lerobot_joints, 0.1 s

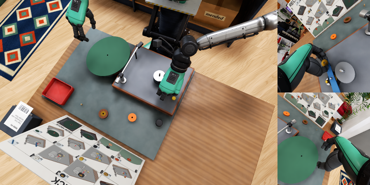R joints 103 75 -76 133 -108 86 -119, 442 -229 1050, -1 0 -100, 100 -8 -1, 48, tips 15 15 125, 24 79 126, 7 79 125, -10 40 66, -21 39 59. L joints 128 48 -125 117 -116 54 -105, 525 139 942, 1 -1 -100, -100 8 -1, 17, tips 13 -29 124, 24 -60 125, 6 -63 125, -10 -43 56, -22 -42 51. Torso joints 231. Base. Camera 745 163 1588, -25 -18 -95, -40 92 -6
{"right_j1.pos": 103.0, "right_j2.pos": 74.9, "right_j3.pos": -75.6, "right_j4.pos": 132.9, "right_j5.pos": -108.3, "right_j6.pos": 86.1, "right_j7.pos": -118.6, "right_grip.pos": 50, "right_thumb_x.pos": 15.2, "right_thumb_y.pos": 15.4, "right_thumb_z.pos": 124.5, "right_index_x.pos": 23.6, "right_index_y.pos": 78.8, "right_index_z.pos": 125.8, "right_middle_x.pos": 6.5, "right_middle_y.pos": 78.8, "right_middle_z.pos": 125.3, "right_ring_x.pos": -9.8, "right_ring_y.pos": 40.1, "right_ring_z.pos": 66.2, "right_little_x.pos": -21.4, "right_little_y.pos": 38.7, "right_little_z.pos": 59.2, "left_j1.pos": 127.7, "left_j2.pos": 48.3, "left_j3.pos": -125.4, "left_j4.pos": 117.4, "left_j5.pos": -116.4, "left_j6.pos": 54.0, "left_j7.pos": -104.6, "left_grip.pos": 18, "left_thumb_x.pos": 13.0, "left_thumb_y.pos": -29.4, "left_thumb_z.pos": 124.0, "left_index_x.pos": 23.5, "left_index_y.pos": -60.2, "left_index_z.pos": 124.7, "left_middle_x.pos": 5.6, "left_middle_y.pos": -62.8, "left_middle_z.pos": 125.2, "left_ring_x.pos": -10.1, "left_ring_y.pos": -43.3, "left_ring_z.pos": 55.8, "left_little_x.pos": -21.8, "left_little_y.pos": -41.8, "left_little_z.pos": 50.9, "t1.pos": 231.3, "forward.pos": 0.0, "left.pos": 0.0, "turn_left.pos": 0.0}

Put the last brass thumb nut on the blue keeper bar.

{"right_j1.pos": 103.0, "right_j2.pos": 74.9, "right_j3.pos": -75.6, "right_j4.pos": 132.9, "right_j5.pos": -108.3, "right_j6.pos": 86.1, "right_j7.pos": -118.6, "right_grip.pos": 51, "right_thumb_x.pos": 15.1, "right_thumb_y.pos": 15.5, "right_thumb_z.pos": 124.5, "right_index_x.pos": 23.6, "right_index_y.pos": 78.9, "right_index_z.pos": 125.8, "right_middle_x.pos": 6.5, "right_middle_y.pos": 79.5, "right_middle_z.pos": 125.2, "right_ring_x.pos": -9.9, "right_ring_y.pos": 40.1, "right_ring_z.pos": 65.6, "right_little_x.pos": -21.2, "right_little_y.pos": 38.6, "right_little_z.pos": 59.2, "left_j1.pos": 127.7, "left_j2.pos": 47.7, "left_j3.pos": -125.1, "left_j4.pos": 117.5, "left_j5.pos": -116.7, "left_j6.pos": 55.7, "left_j7.pos": -101.9, "left_grip.pos": 4, "left_thumb_x.pos": 13.1, "left_thumb_y.pos": -30.4, "left_thumb_z.pos": 123.5, "left_index_x.pos": 23.6, "left_index_y.pos": -59.8, "left_index_z.pos": 124.3, "left_middle_x.pos": 5.6, "left_middle_y.pos": -62.4, "left_middle_z.pos": 124.8, "left_ring_x.pos": -10.0, "left_ring_y.pos": -42.9, "left_ring_z.pos": 55.8, "left_little_x.pos": -21.1, "left_little_y.pos": -40.9, "left_little_z.pos": 51.7, "t1.pos": 231.3, "forward.pos": 0.0, "left.pos": -0.1, "turn_left.pos": 0.0}
